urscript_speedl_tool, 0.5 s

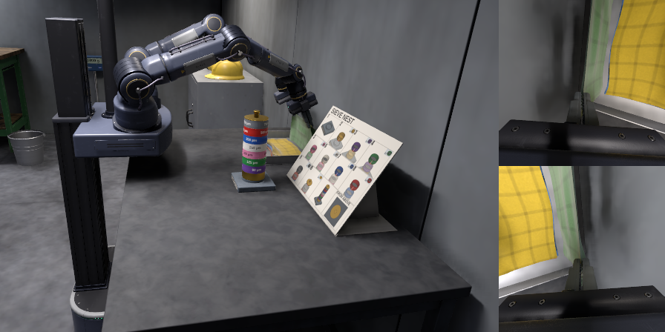R 266 407 1517, 42 90 10, 88 -43 20, 2. L 226 406 1695, 43 90 9, -88 44 -20, 3. Base. Camera 552, 2 37 93, 100 -5 0

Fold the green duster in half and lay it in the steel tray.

speedl(in_tool([0.000, -0.062, 0.012, 0.03, 0.01, 0.00]), a=5) # right
rq_move(255) # right
speedl(in_tool([0.000, 0.062, 0.013, -0.03, -0.01, 0.01]), a=5) # left
rq_move(246) # left
set_base([0.000, 0.000, 0.000])
